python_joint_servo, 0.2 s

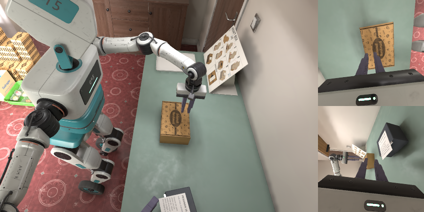R joints 96 84 -117 75 -2 67 -16, 495 -402 142, 48 84 -26, -13 -22 -97, 26. L joints 106 1 -102 43 -71 94 -45, 586 45 163, -1 0 -100, -100 -8 1, 20. Torso joints 332. Base. Camera 497 -558 927, -5 62 -78, 99 15 5
right.servo_j([1.669, 1.473, -2.042, 1.312, -0.030, 1.172, -0.285])
right.gripper.move(0.026)
left.servo_j([1.842, 0.016, -1.780, 0.746, -1.233, 1.641, -0.782])
left.gripper.move(0.020)
torso.move(0.332)
base.move(0.000, 0.000, 0.000)

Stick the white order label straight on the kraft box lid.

pass
